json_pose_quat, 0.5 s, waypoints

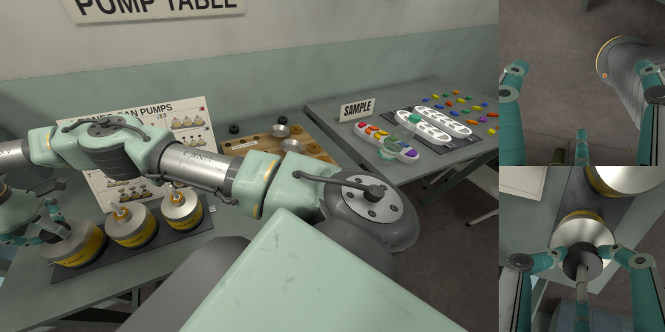R 576 114 112, 0 0 -100, -81 59 0, 44, tips 0 -29 146, 27 15 146, -26 15 146. L 302 384 188, 0 0 -100, 33 -95 0, 142, tips 0 82 147, 71 -41 147, -71 -41 147. Base. Head -50 48. Camera 78 -57 568, 42 -52 -74, -77 -64 1
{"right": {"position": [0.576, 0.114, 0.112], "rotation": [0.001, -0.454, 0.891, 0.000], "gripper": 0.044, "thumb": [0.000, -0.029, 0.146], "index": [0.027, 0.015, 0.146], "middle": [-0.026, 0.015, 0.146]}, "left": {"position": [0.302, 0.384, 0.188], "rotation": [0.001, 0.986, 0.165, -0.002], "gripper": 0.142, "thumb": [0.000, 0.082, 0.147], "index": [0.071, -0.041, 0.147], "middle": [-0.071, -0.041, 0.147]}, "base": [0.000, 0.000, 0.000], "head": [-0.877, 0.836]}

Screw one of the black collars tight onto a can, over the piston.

{"right": {"position": [0.575, 0.114, 0.113], "rotation": [0.000, 0.150, 0.989, -0.002], "gripper": 0.030, "thumb": [0.000, 0.004, 0.128], "index": [-0.014, -0.008, 0.116], "middle": [0.015, -0.007, 0.117]}, "left": {"position": [0.301, 0.384, 0.188], "rotation": [0.000, 0.987, 0.162, -0.002]}, "base": [0.000, 0.001, 0.001]}
